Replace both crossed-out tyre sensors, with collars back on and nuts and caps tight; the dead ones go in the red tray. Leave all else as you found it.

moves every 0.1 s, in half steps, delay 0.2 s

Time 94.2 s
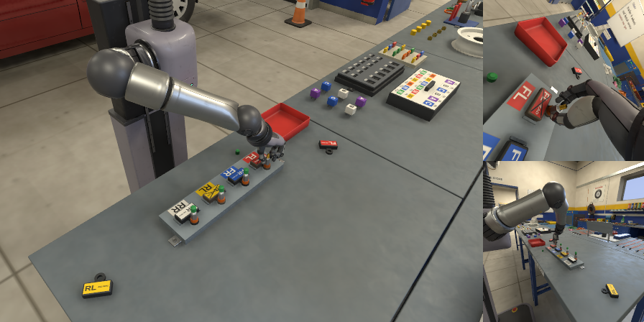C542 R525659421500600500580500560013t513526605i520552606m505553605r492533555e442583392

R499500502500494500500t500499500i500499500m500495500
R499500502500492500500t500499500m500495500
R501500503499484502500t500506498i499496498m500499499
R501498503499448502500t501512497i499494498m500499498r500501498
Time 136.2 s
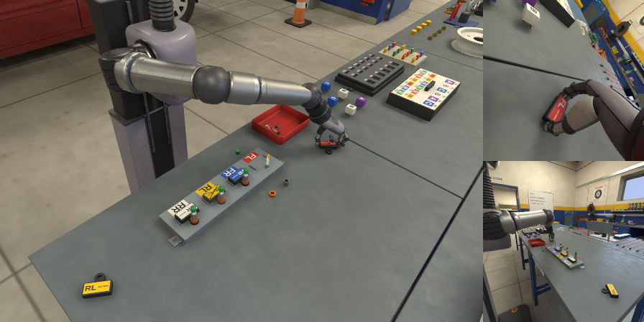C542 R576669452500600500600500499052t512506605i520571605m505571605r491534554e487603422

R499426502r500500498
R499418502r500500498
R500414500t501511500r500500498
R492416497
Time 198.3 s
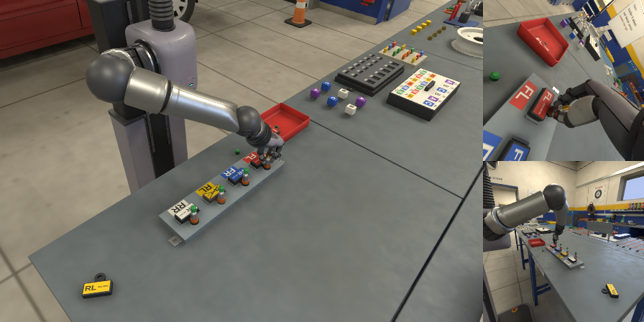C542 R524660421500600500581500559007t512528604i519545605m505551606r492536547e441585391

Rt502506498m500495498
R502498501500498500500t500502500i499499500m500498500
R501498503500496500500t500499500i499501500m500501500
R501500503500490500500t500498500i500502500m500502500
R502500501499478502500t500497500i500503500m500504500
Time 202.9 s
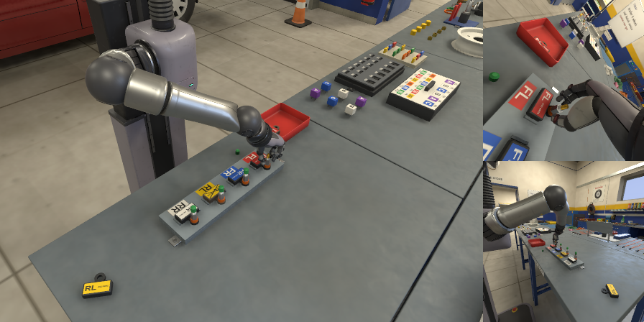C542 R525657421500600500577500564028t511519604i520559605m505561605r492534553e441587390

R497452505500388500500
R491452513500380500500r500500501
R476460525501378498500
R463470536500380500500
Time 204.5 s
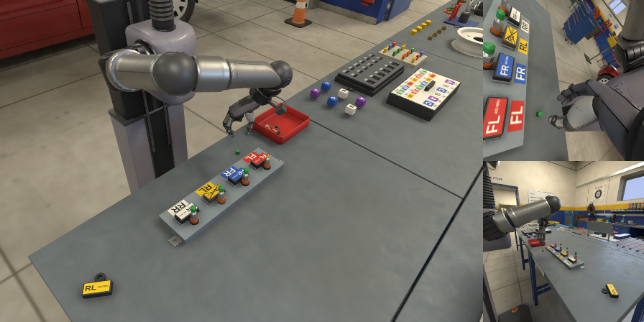C542 R504654440500600500403500474029t512519605i520560605m505561605r492534556e471585409

R499540502502410501500
R499536502500438500500
R499524502500468500500
R499512502500486500500
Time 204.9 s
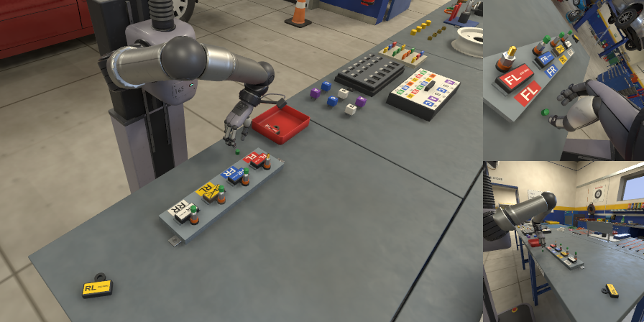C542 R504662440500600500441500419029t512519605i520560605m505561605r492534556e473584412

hold
hold
hold
R502510501
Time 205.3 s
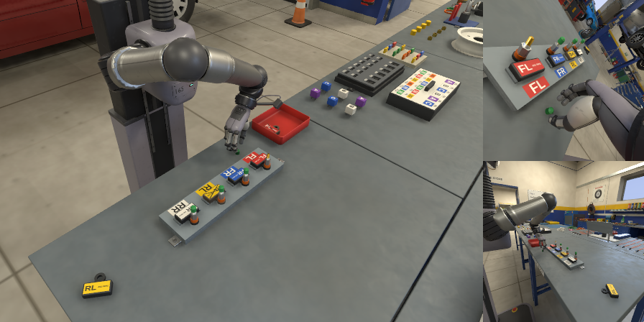C542 R503664440500600500446500416029t512519605i520560605m505561605r492534556e474584412

R502522501
R502528501
R502528501
hold
R500508500
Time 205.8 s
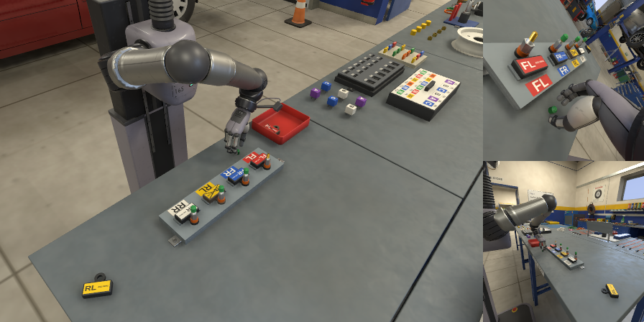C542 R504668440500600500446500416029t512519605i520560605m505561605r492534556e475587413

hold
hold
hold
hold
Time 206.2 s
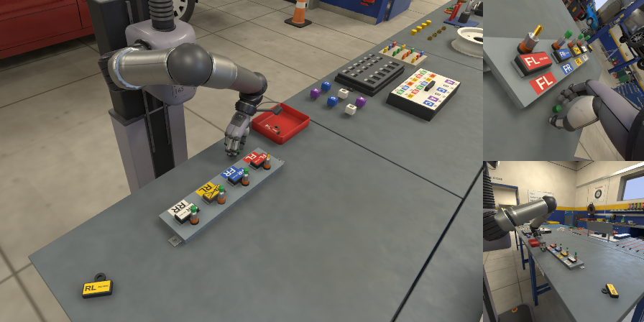C542 R504669440500600500446500416029t512519605i520560605m505561605r492534556e476587413

Rt501505500i500496500m500496500
hold
Rt501505500i500496500m500495500
Rt500504500i500496500m500495500
Rt500504500i500496500m500495500
Rt500504500i500496500m500495500
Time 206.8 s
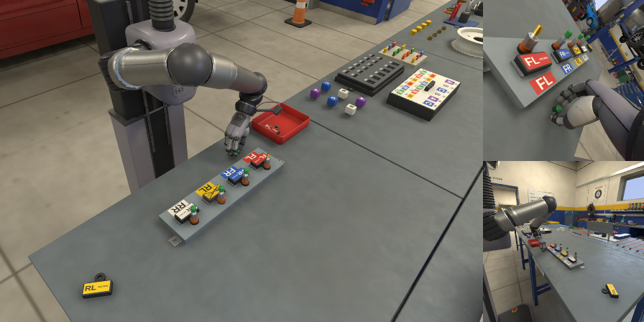C542 R504669440500600500446500416017t513525605i520555605m505554605r492534556e476587413

Rt500504500i500495500m500495500
Rt500504500i500495500m500495500
Rt500505500i500495500m500495500
Rt500501500i500495500m500497500
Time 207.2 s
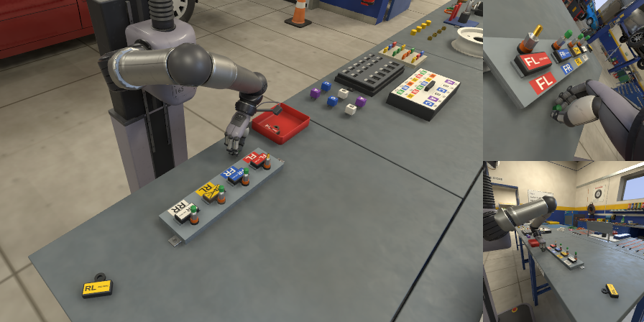C542 R504669440500600500446500416008t513529605i520550605m505549605r492534556e476587413

Rt500501500i500497500m500499500
Rt500506498i499498499m500498499r500500499
Rt501512496i499498498m500496497r500500497
Rt501510497i499498499m500497498
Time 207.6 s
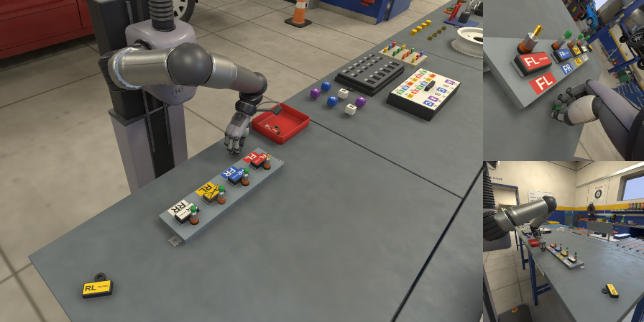C542 R504669440500600500446500416006t513529605i520547606m506548606r492534555e476587413

R499496502t500507498
R501480503t500505498r500500498
R501460503500496500500r500500498
R500442500500472500500r500500498
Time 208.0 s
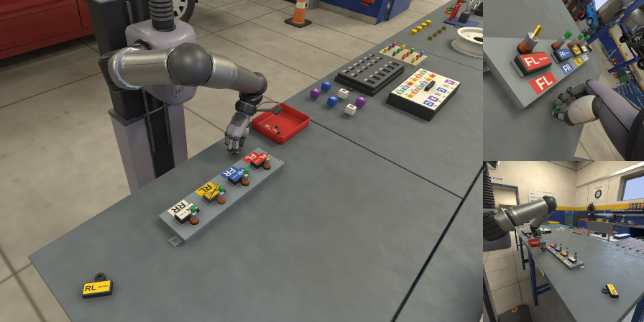C542 R504668440500600500446500416005t513530604i520548606m506548605r492534552e475587413

R500432500500444500500
R501426498500420500500t500506499r500501498
R506424495500408500500t500507498
R521428483500400500500t500508498m499496499
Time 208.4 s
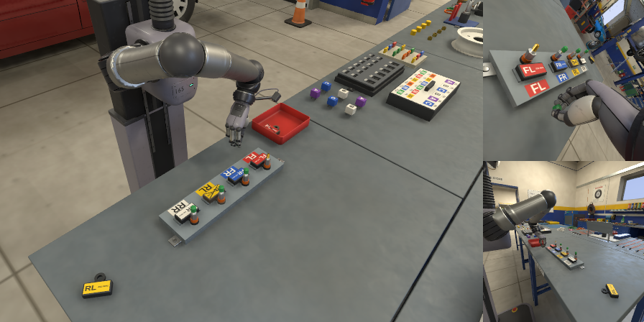C542 R504657440500600501470500405005t513530604i520548606m506548605r492534550e470579411

R538434466500398500500t500509497i499496498r500501498
R558454447500398500500m499495498
R572474433498398499500
R579496428498398499500t501508498
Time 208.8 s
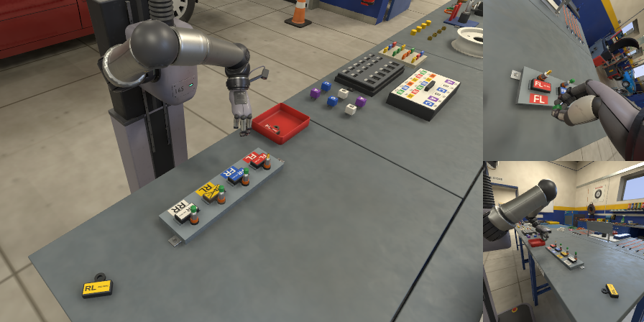C542 R511645434500600501537501407004t513531604i520548605m505548605r492536548e456574404

R576510431498402499500
R559522446498418499500
R538528466498438499500
R519524484498464499500
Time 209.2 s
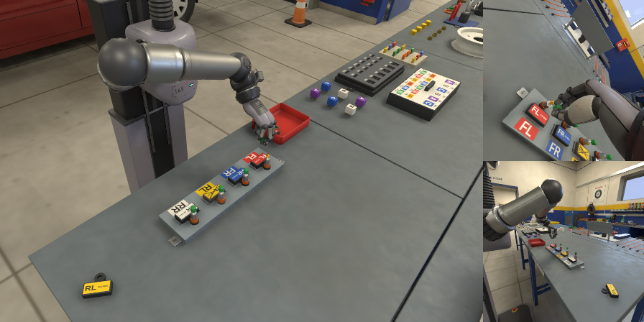C542 R522646423500600500578500437004t513530605i520548605m505548605r492536548e445581394

Rt500507498m500497499
R502504501500496500500t500505498i500497499
Rr500500501
hold
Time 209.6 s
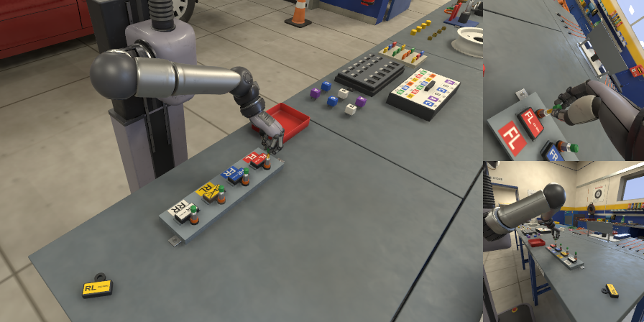C542 R525649421500600500587500450005t513530605i520548605m505548605r492536548e443584392

hold
R499506502
R499512502e502512494
R499516502
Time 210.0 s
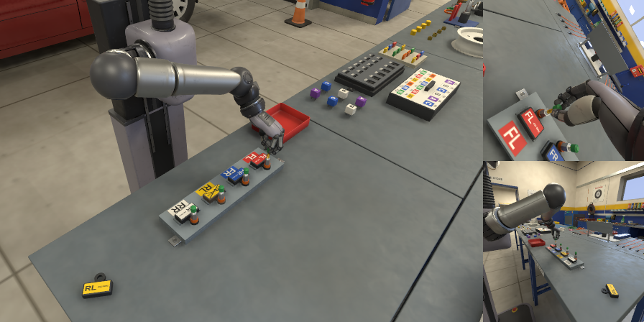C542 R525650421500600500587500450005t513530604i520548605m505548605r492536548e443584392

R501514503
hold
R501504503
hold
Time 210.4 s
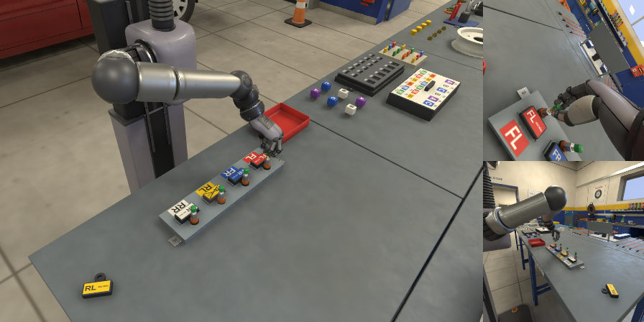C542 R525652421500600500587500450005t513530604i520548605m505548605r492536548e444586392

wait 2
R501504503
R501508503
R501508503500504500500
R501504503500514500500
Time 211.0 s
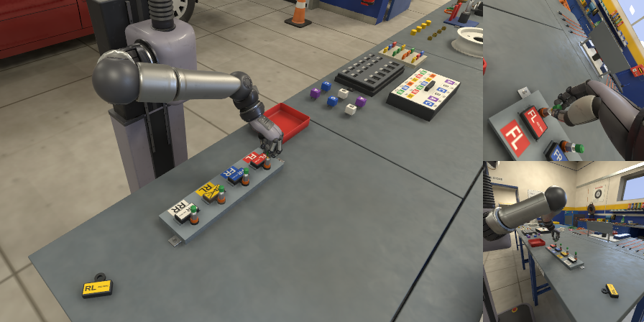C542 R525653421500600500587500450005t513530604i520548605m505548605r492536548e444586391

R501502503500552500500
R502502501500592500500t499507498m500496498
R502500501500622500500t500508498i499497499
R502500501499632502500r500500499
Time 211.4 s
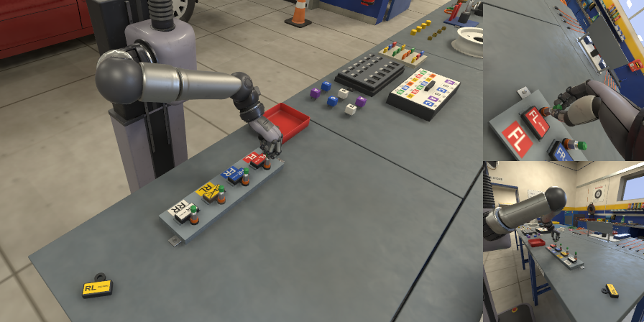C542 R524654421500600500571500429004t513530604i520547605m505547605r492536548e450585394

R501500503499636502500e594512557
R501502503497636501500e586512562
R501502503497636501500e575498571
R501500503497636501500e565488576
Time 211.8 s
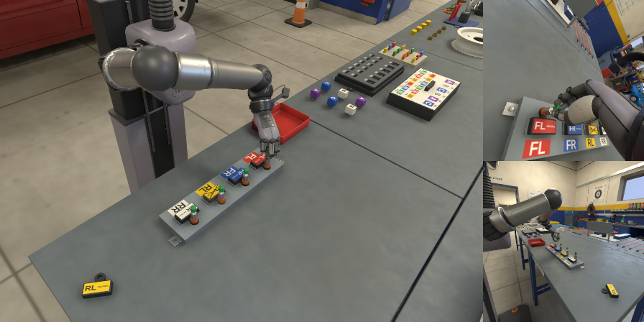C542 R525654421500600501509501400004t512530604i520547605m505547605r492536548e466585404

R501500503499636502500e556488574
R502500501500636500500e545502558
R502500501498636499500
R502500501498636499500
